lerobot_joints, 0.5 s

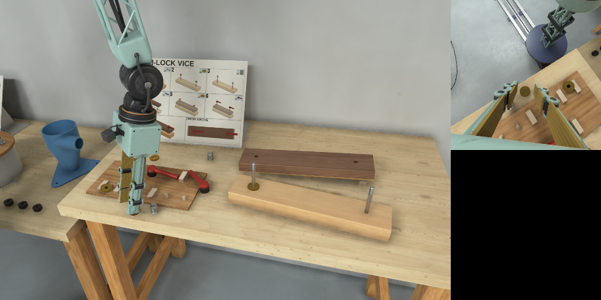R joints -34 50 121 -10 24 -6, 504 286 867, -18 -21 -96, -77 64 0, 48. Torso joints 242. Camera 975 -330 1490, -25 80 -55, 96 27 -4
{"j1.pos": -33.7, "j2.pos": 50.3, "j3.pos": 121.2, "j4.pos": -10.5, "j5.pos": 24.4, "j6.pos": -6.2, "grip.pos": 27, "t1.pos": 242.5}

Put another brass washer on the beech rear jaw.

{"j1.pos": -33.7, "j2.pos": 52.0, "j3.pos": 120.8, "j4.pos": -11.0, "j5.pos": 23.2, "j6.pos": -5.7, "grip.pos": 27, "t1.pos": 242.5}
